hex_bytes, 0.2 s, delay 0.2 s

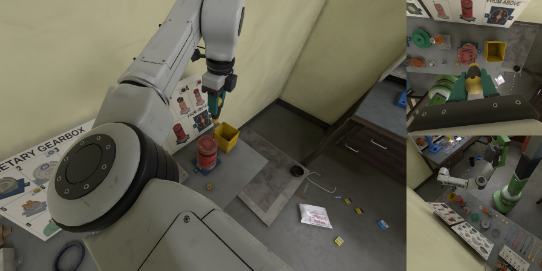R 41 313 362, 0 100 0, 54 0 84, 31. Base. Head -6 52. Camera 651, 0 79 62, 100 0 0

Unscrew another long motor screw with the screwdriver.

8007F78007FE800246C5A800800800800800
